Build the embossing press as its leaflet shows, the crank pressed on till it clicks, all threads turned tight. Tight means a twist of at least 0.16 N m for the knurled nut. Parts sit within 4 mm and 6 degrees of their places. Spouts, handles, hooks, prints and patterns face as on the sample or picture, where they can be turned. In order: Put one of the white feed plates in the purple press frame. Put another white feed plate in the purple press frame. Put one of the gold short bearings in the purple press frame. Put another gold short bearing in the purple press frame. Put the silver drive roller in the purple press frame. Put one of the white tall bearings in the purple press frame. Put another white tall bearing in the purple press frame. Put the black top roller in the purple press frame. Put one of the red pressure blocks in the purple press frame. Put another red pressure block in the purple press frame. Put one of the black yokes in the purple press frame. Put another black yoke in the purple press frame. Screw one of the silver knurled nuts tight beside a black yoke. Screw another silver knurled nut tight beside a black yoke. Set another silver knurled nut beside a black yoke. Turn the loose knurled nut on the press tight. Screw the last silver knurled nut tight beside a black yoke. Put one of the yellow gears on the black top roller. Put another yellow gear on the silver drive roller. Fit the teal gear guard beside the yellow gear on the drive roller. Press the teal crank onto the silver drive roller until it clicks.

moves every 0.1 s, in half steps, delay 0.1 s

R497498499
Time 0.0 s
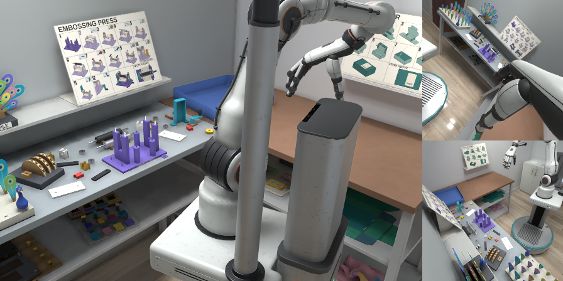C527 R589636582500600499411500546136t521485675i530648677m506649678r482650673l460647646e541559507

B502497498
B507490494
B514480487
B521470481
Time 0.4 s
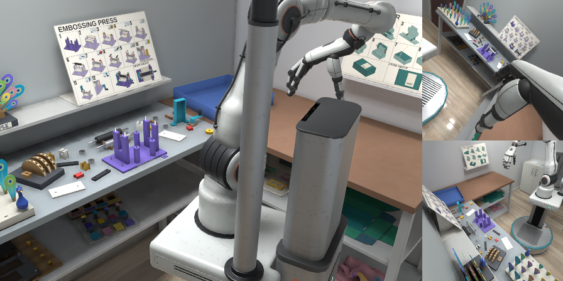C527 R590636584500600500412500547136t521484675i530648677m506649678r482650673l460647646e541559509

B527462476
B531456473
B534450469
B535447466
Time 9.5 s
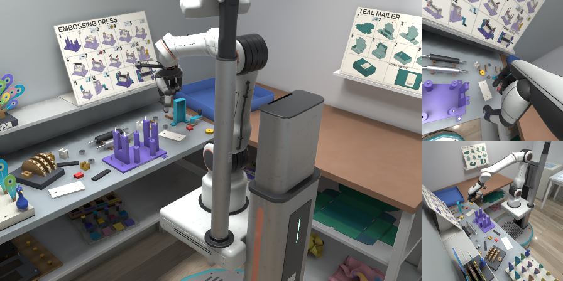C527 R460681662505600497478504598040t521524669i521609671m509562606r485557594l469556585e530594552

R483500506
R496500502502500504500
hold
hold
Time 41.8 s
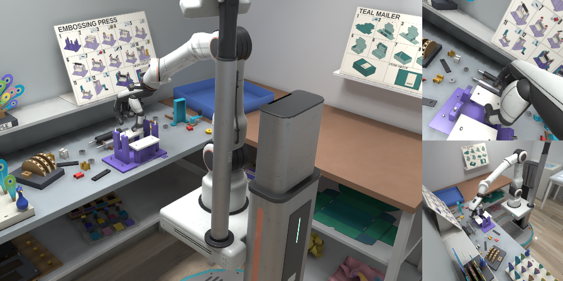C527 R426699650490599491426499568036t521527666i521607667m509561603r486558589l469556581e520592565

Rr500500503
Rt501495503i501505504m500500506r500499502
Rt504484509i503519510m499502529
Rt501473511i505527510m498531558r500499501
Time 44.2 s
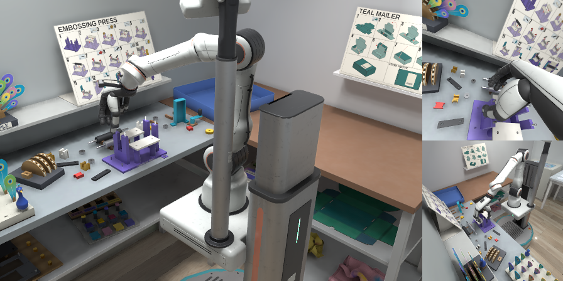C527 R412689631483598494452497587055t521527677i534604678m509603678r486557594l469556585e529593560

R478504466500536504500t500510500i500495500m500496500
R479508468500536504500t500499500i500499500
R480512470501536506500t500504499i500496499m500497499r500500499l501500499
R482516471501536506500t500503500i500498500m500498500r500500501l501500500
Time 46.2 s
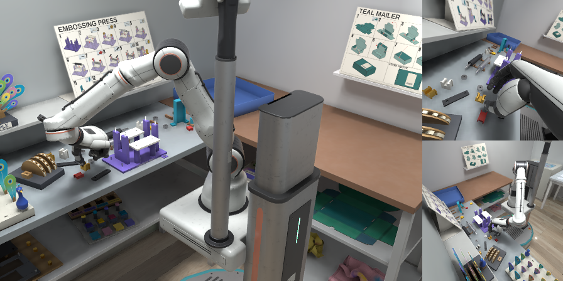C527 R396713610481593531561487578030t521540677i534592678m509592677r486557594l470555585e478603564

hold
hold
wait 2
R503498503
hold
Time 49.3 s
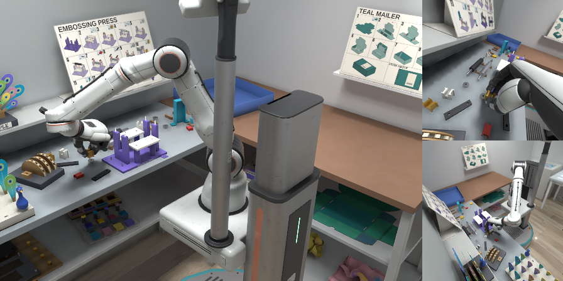C527 R396707619481593531563487577014t521549676i534586677m509584677r486558583l469558576e481602567

R541400528500504500500
R544404529500506500500r499502498l500501498
R547416531502506499500
R554428537502504499500
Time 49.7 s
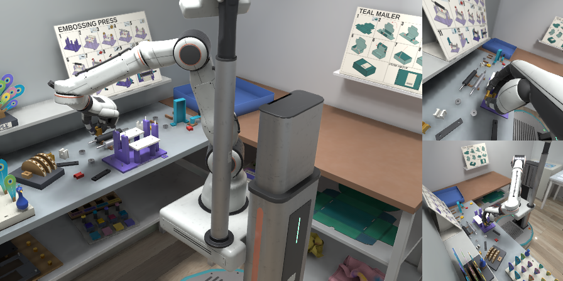C527 R404687625481593531565488575014t521549676i534586677m509584677r486559580l469559573e495596568

R564454545502504499500
R576476551502506499500
R583492557
R586502560502504499500
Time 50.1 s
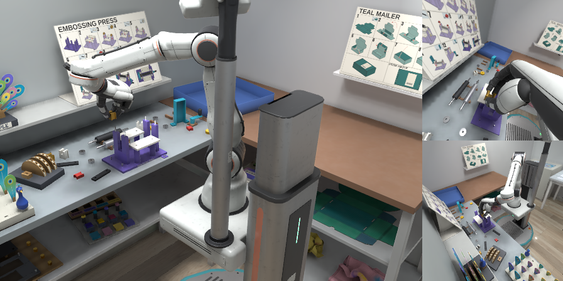C527 R418676634482593532567488573014t521549676i534586677m509584677r486560579l469559572e508593568

R586512560502504499500
R583522557502506499500
R579530554
R572538548501504497500
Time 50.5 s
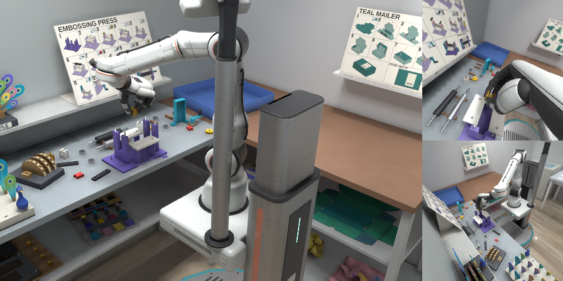C527 R436679647483593532569488571014t521549676i534586677m509584677r486560579l469559572e520592565

R557538538501504497500
R538534525502504499500
R519526513
R507516506
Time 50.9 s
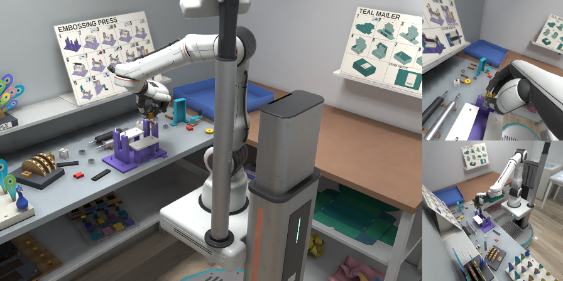C527 R448686655484593533570488570014t521549676i534586677m509584677r486560579l469559572e523592564

R501506502
hold
hold
R502500499
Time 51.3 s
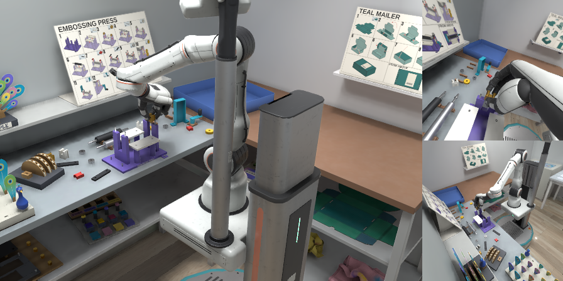C527 R449689656484593533571487570014t521549676i534586677m509584677r486560579l469559572e522592564

hold
R500502500498494501500
R497506499499488503500
hold
R500504500
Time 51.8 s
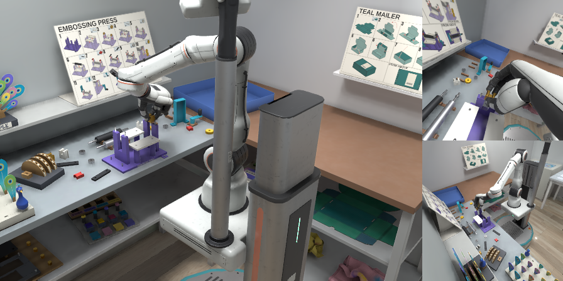C527 R448690655482593532568488573014t521549676i534586677m509584677r486560579l469559572e523592563

R501504502
R503510501
R502510499
R500510500
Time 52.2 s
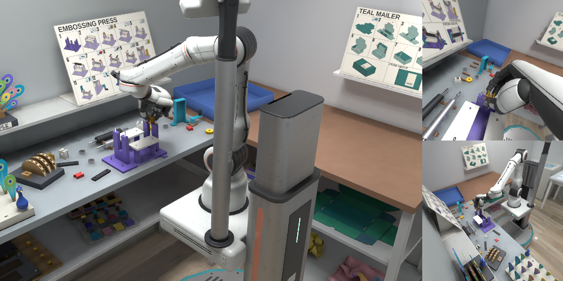C527 R448691656482593532567488573014t521549676i534586677m509584677r486560579l469559572e523592563

R500510500
R502510499
R502510499
R500510500
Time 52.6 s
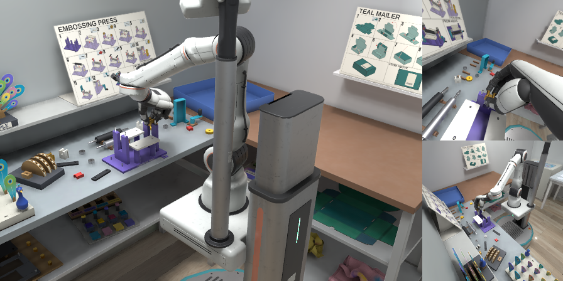C527 R448694655482593532567488573014t521549676i534586677m509584677r486560579l469559572e522592564

R500510500
R500510500
R502510499t503516495m499492497r500501500
R503510501
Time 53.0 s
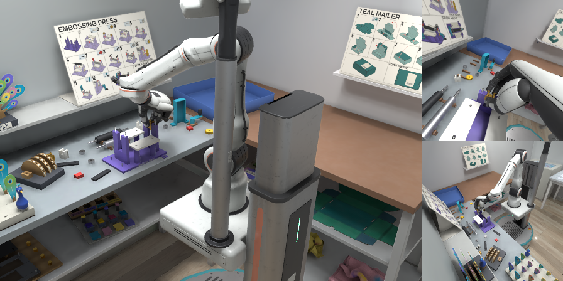C527 R448696655482593532567488573014t521549676i534586677m509585677r486560579l469559572e521592565

R503510501
R502510499
R500510500
R500510500
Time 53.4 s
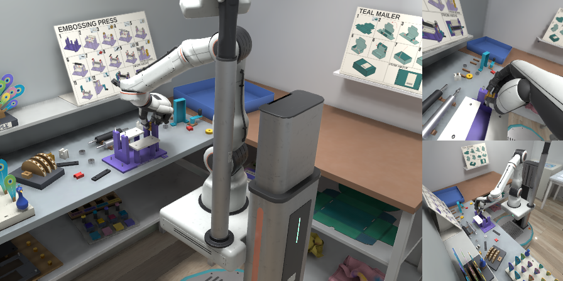C527 R448699655482593532567488573014t522549676i534586678m509584677r486561580l469559572e520592565

R502510499
R502510499
R500510500
R500510500
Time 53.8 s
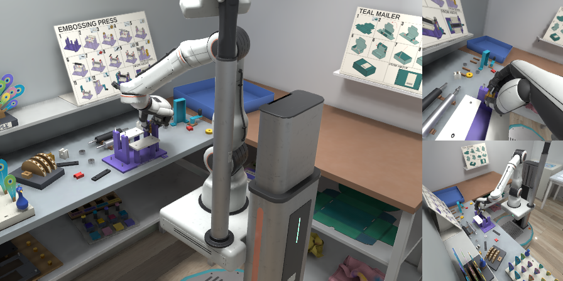C527 R448701655482593532567488573014t522549676i534586678m509584677r486561580l469559572e519592566

R500510500
R500510500
R502510499
R502510499
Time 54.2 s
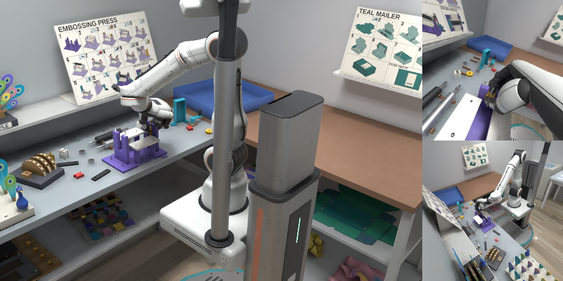C527 R448703655482593532567488573014t522549676i534586678m509584677r486561580l469559572e517592567

R501512502t501515495
R501512502
R502510499
R502508499
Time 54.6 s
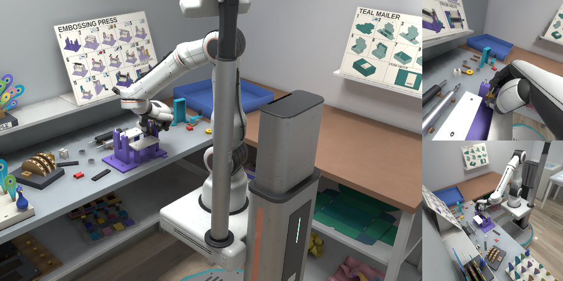C527 R448706656482593532567488573014t521549676i534586678m509584677r486561580l469559572e516592568

R500510500
R501510502
R502508499
R502502499
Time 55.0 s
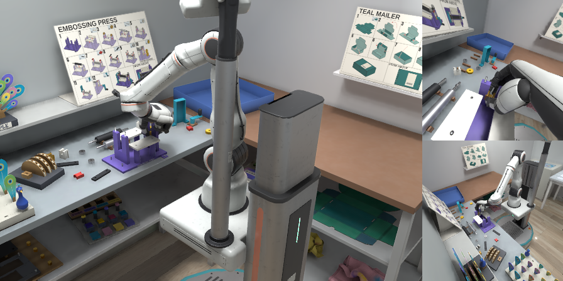C527 R448709656482593532567488573014t522549676i534586678m509584677r486561580l469559572e514593568

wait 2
Rt501508498i500496499m500496498
Rt500501500i500499500m500499500
Rt500499500i500501500m500501500
Rt500499500i500502500m500502500
Rt500498500i500502500m500502500
Rt500498500i500503500m500503500
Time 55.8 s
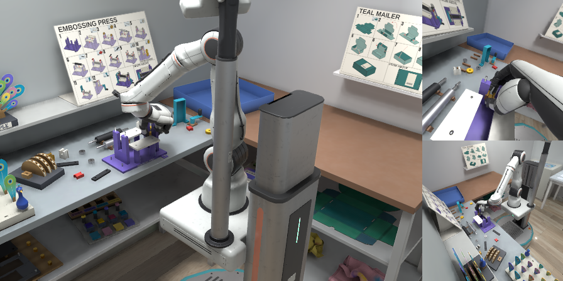C527 R448709655482593532567488573018t522547676i534588678m509586678r486561580l469559572e514593568

Rt500494500i500504500m500505500r500497504l501498504
Ri500503500r500495505l500498504
Rr500498508l501497508
Rr500499505l500499505
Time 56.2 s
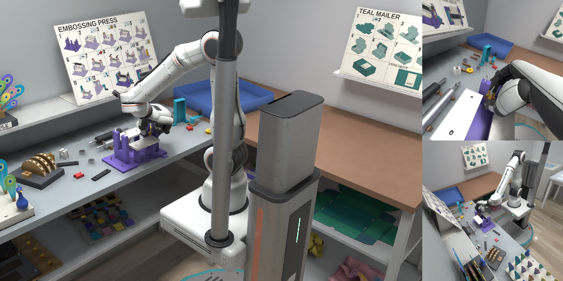C527 R448709655482593532567488573028t522542676i534592678m509591678r486557584l469557576e514593569

R501494502r500500504l501500503
R501488502r500500503l501500502
R502476499r500500503l501500502
R502462499r500500503l500500502
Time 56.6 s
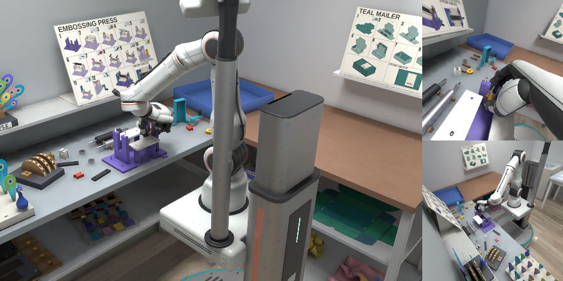C527 R448707656482593532567488573029t522541676i534592678m509592678r486557590l470556581e514593568

R502454499r500500503l500500502
R502454499l500500502
R500464500l501499502
R500478500
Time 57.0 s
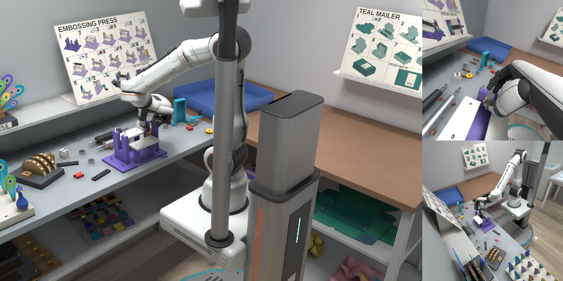C527 R448698655481593532567488573029t522541676i534592678m509592678r486557593l469556584e520592565

R501490502
hold
hold
hold
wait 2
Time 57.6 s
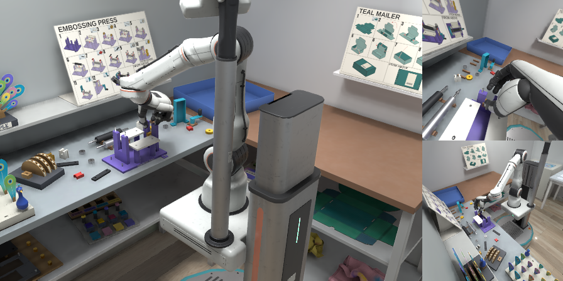C527 R448696656482593532567488573029t522541676i534592678m509592678r486557594l470555585e521592565

R499500498
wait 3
Rt499498501i499503501
Rt499487503i498517504m499491495
Rt499467503i497537503m498474468
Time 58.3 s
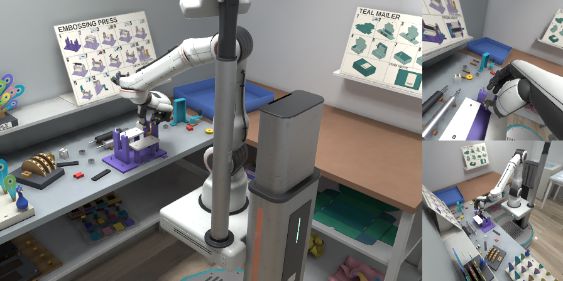C527 R448696655482593532567488573030t521540677i534593678m509592678r486557594l470555585e521592565

Rt501458500i492541499m499472445
Rt501459495i493535495m500480441
Ri495520495m501489457
R500498496500500500500i495509497m501497487
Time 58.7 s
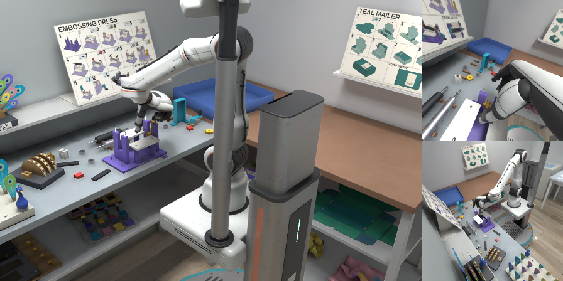C527 R448696656482593531567488573084t521496678i526640679m507563624r486557594l470555585e521592565

Ri496502499m501500494
Rt500499500
hold
hold
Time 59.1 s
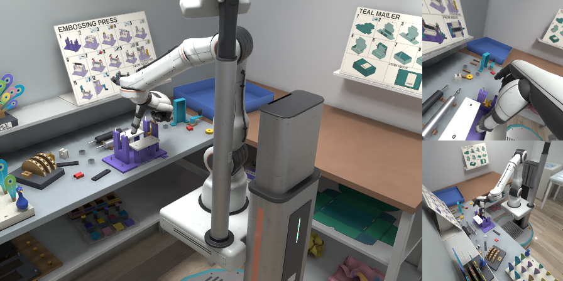C527 R448696655482593531567488574100t521484675i522648676m509562606r486557594l470555585e521592565

R502488499500498500500t500509502i500497501
R502474499498498501500t500514502i500492502
R500456500499496503500t500515501i500489502
R496446500497494503500t500511500i500489501
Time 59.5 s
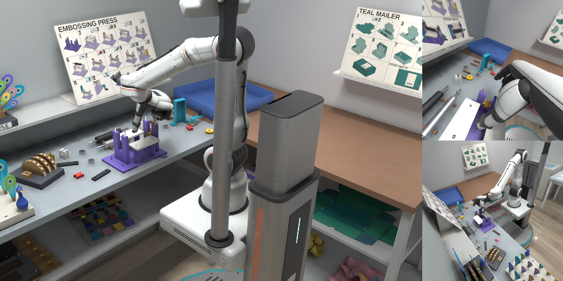C527 R448694655481593531566489574089t522493677i521644678m509562605r486557594l470555585e523592564

R485446496496494502500t500510500i500489500
R470452492496494502500t500512500i500490500
R455464487497492503500t500511500i500491500
R441474485497492503500t500510500i500490500
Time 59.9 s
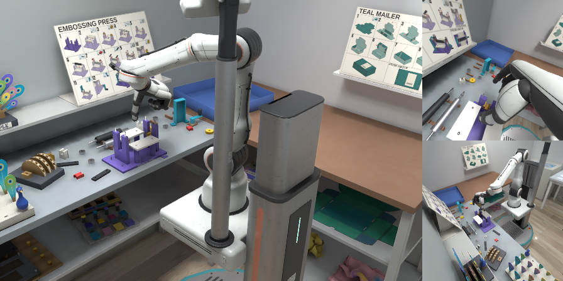C527 R444683654478593528563492577066t522508677i522628679m509562605r486557594l470555585e527593562

R430486481497492503500t500509500i500491500
R419496477495492504500t500509500i500490500
R417500476495492504500t500509500i500490500
R418500478495492504500t500509500i500489500
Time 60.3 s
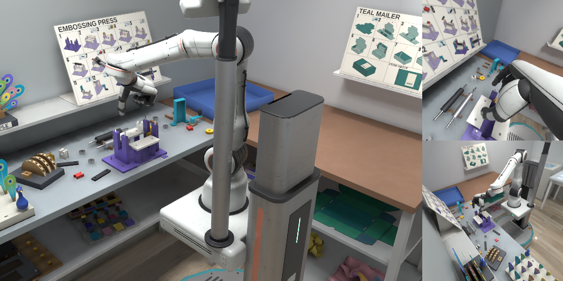C527 R429679650475594525559495581047t522521677i522616679m509562605r486557594l470555585e520592565

R418500478495490504500t500509500i500487500
R418500478496490506500t500510500i500487500
R417498476496492506500t500510500
R417498476496492506500t500504499i500493499
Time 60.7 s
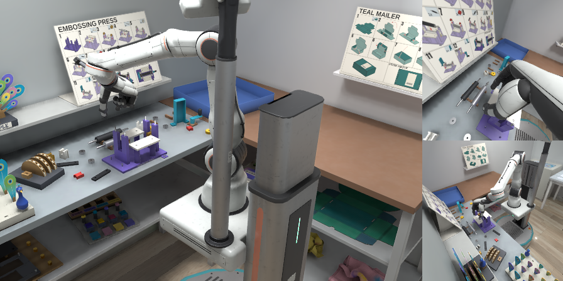C527 R411679645472594520554498584027t522532677i522600679m509562605r486557594l470555585e509593569

R418502478498490505500t500504499
R422506478497490503500i500494499l500500499
R425512479495492504500t500500501i500498500l500501500
R428520482496492506500t500501500i500498500l500501500
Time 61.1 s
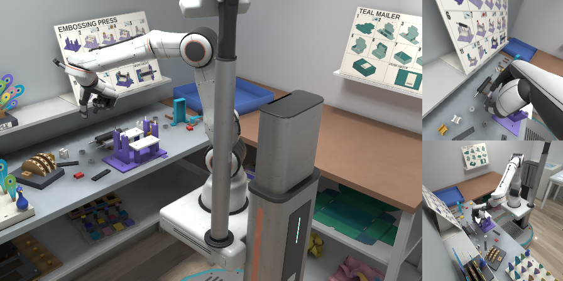C527 R392680639469594516549501587017t522539676i522593678m509562605r486557594l470555585e497596572

R433536484496490506500t501509498i501492498m500500497r500501497l500500498
R440548483496490506500t500502500i500501500m500500501r500501500l500499500
R445558485495492504500i499503501r500500501
R445562485495492504500t499496501
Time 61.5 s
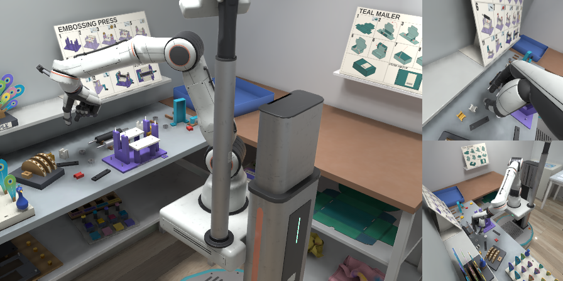C527 R377688635466593512544505590009t522544676i523588677m509562604r486558592l469556583e486600573

R446564487496492506500
R448564486496492506500
R453562488495492504500
R458556490497492503500
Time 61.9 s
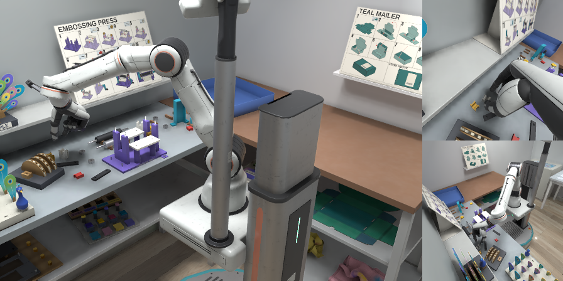C527 R364702632463593507539508592016t522540677i522593678m509562606r486557594l469555584e475605575

R468546492497494503500
R476540495497496503500
R487526499
R495514502
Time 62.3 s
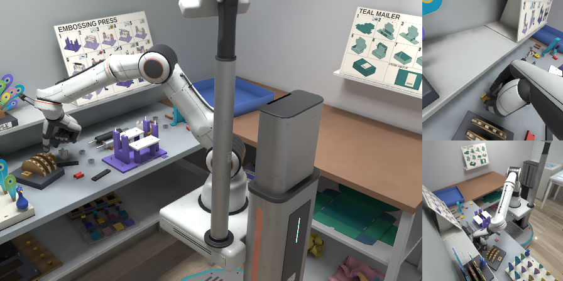C527 R356713629462592503535511593016t521540677i522593678m509562606r486557594l469555584e467611576

R501506502
hold
hold
hold
